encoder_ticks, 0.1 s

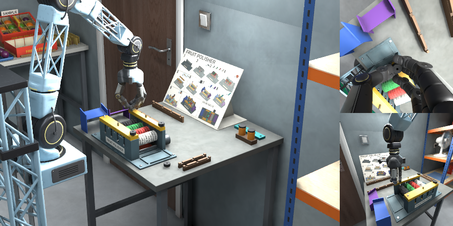R joints -14 10 -1 122 1 48 48, 544 110 140, 0 0 -100, 81 -58 0, 20, tips 0 -20 175, 30 -1 174, 0 23 178, -30 1 174. Torso joints 387. Base. Camera -761 -1801 1104, 57 72 -40, 78 -62 0
1889,2157,2031,3440,2055,2599,2590,20,0,-20,175,30,-1,174,0,23,178,-30,1,174,387,0,0,2048

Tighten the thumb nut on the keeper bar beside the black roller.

1870,2157,2013,3437,2053,2597,2745,6,0,-3,168,30,-1,174,0,9,174,-30,0,174,387,0,0,2048
